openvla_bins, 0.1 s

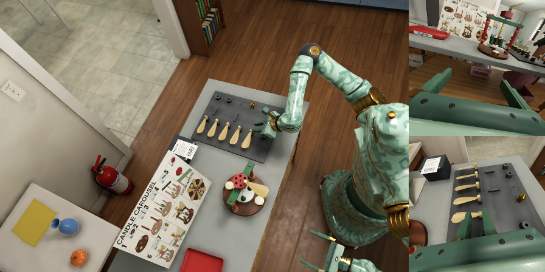R 238 -40 1281, -54 8 84, 34 -89 30, 23. L 415 445 1106, -82 -25 52, 45 -85 29, 110. Base. Camera 1263, -20 -45 -87

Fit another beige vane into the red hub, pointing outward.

127 128 133 128 130 132 53 128 128 128 128 128 128 255 128 128 128
